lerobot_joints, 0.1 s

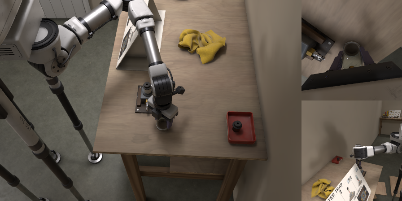R joints -52 97 110 127 96 69 55, 604 -54 836, -1 -1 -100, 77 -63 0, 51. Torso joints 677. Base. Camera 640 -677 1880, -7 57 -82, 100 3 -7
{"j1.pos": -52.5, "j2.pos": 96.8, "j3.pos": 110.2, "j4.pos": 127.4, "j5.pos": 96.3, "j6.pos": 69.4, "j7.pos": 54.6, "grip.pos": 46, "t1.pos": 677.1, "forward.pos": 0.0, "left.pos": 0.0, "turn_left.pos": 0.0}

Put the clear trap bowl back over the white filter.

{"j1.pos": -52.8, "j2.pos": 97.8, "j3.pos": 108.5, "j4.pos": 127.9, "j5.pos": 94.5, "j6.pos": 70.4, "j7.pos": 50.9, "grip.pos": 38, "t1.pos": 677.2, "forward.pos": -0.1, "left.pos": -0.1, "turn_left.pos": 0.0}
